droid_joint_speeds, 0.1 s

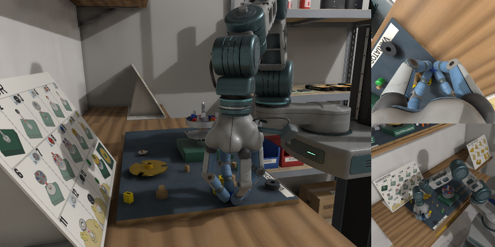R joints 21 -71 32 92 0 56 51, 490 267 893, 0 0 -100, 100 -3 0, 13, tips 0 -16 158, 14 0 158, 0 17 158, -16 0 158. Torso joints 571. Base. Camera 693 725 1154, -23 -94 -24, -97 24 -2

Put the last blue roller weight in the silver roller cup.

[0.00, 0.00, 0.00, 0.00, 0.00, 0.00, 0.00, 1.00, 0.000, 0.000, 0.000, 0.000, 0.000, 0.000, 0.000, 0.000, 0.000, 0.000, 0.000, 0.000, 0.000, 0.000, 0.000, 0.00]
